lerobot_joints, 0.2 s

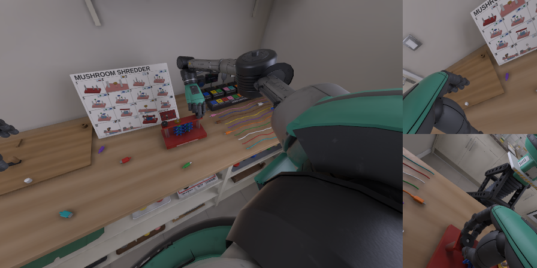R joints 90 36 -106 44 -65 112 22, 490 -351 119, 0 1 -100, -97 25 0, 16, tips 11 31 123, 26 61 126, 5 62 125, -10 43 56, -22 42 51. L joints 53 41 -30 118 44 -104 42, 487 189 279, 0 0 -100, -100 0 0, 96, tips 15 12 123, 21 -106 124, 4 -106 125, -13 -107 122, -28 -104 102. Torso joints 353. Base. Head -37 46. Camera 79 -48 529, 53 -42 -74, -60 -80 2
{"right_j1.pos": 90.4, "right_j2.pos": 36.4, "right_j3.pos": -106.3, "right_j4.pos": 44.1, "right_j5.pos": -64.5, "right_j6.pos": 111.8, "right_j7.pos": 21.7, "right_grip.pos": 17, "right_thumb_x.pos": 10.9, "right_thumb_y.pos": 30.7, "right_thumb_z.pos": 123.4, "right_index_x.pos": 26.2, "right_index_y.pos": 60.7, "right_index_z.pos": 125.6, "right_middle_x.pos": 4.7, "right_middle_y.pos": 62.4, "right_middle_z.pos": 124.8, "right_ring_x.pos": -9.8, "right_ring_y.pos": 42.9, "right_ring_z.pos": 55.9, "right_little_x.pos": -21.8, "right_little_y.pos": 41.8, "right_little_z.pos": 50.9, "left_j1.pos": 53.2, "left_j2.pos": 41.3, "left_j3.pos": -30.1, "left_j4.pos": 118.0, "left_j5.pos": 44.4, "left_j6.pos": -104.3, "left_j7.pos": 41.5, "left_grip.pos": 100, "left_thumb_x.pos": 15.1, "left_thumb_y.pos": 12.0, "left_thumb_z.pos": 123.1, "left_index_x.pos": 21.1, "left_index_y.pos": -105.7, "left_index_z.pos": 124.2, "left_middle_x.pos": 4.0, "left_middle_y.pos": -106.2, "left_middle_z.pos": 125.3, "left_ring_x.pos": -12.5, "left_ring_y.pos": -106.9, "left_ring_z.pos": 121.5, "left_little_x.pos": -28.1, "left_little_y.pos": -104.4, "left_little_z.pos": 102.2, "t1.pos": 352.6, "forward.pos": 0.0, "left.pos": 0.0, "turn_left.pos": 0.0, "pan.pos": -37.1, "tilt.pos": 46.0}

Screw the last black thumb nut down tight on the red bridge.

{"right_j1.pos": 90.5, "right_j2.pos": 37.5, "right_j3.pos": -106.0, "right_j4.pos": 45.1, "right_j5.pos": -64.0, "right_j6.pos": 111.4, "right_j7.pos": 23.1, "right_grip.pos": 1, "right_thumb_x.pos": 28.5, "right_thumb_y.pos": 77.6, "right_thumb_z.pos": 94.6, "right_index_x.pos": 18.9, "right_index_y.pos": 32.4, "right_index_z.pos": 111.2, "right_middle_x.pos": 4.7, "right_middle_y.pos": 39.4, "right_middle_z.pos": 112.1, "right_ring_x.pos": -10.0, "right_ring_y.pos": 42.4, "right_ring_z.pos": 55.9, "right_little_x.pos": -21.3, "right_little_y.pos": 41.4, "right_little_z.pos": 50.9, "left_j1.pos": 53.2, "left_j2.pos": 41.4, "left_j3.pos": -30.1, "left_j4.pos": 118.2, "left_j5.pos": 44.4, "left_j6.pos": -104.4, "left_j7.pos": 41.7, "left_grip.pos": 100, "left_thumb_x.pos": 15.0, "left_thumb_y.pos": 12.0, "left_thumb_z.pos": 123.1, "left_index_x.pos": 21.1, "left_index_y.pos": -105.6, "left_index_z.pos": 124.2, "left_middle_x.pos": 4.0, "left_middle_y.pos": -106.2, "left_middle_z.pos": 125.3, "left_ring_x.pos": -12.6, "left_ring_y.pos": -106.9, "left_ring_z.pos": 121.5, "left_little_x.pos": -28.1, "left_little_y.pos": -104.4, "left_little_z.pos": 102.2, "t1.pos": 352.6, "forward.pos": 0.0, "left.pos": 0.0, "turn_left.pos": 0.0, "pan.pos": -37.2, "tilt.pos": 45.8}
